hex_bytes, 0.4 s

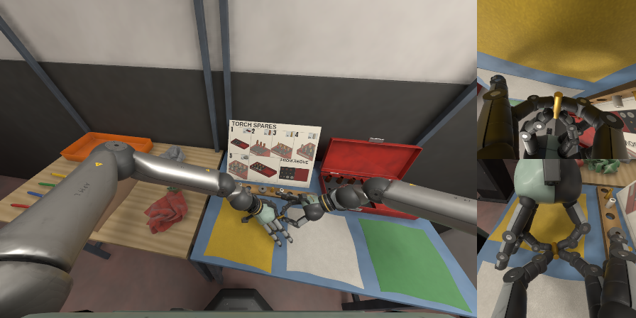R 181 602 284, -75 66 4, -2 -8 100, 6, tips 0 -14 145, 23 88 141, 0 10 147, -23 85 143. L 161 628 280, 66 75 3, -8 3 100, 8, tips 0 15 129, 23 -86 142, 0 -10 130, -23 -86 142. Base. Head 0 45. Camera 671, 0 71 70, 100 0 0

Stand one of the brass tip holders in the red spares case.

800800800800800800E188007C28058008297E580085B8068008207E3800800800800800800FFF800800800800800800800800800800800800800800800800800
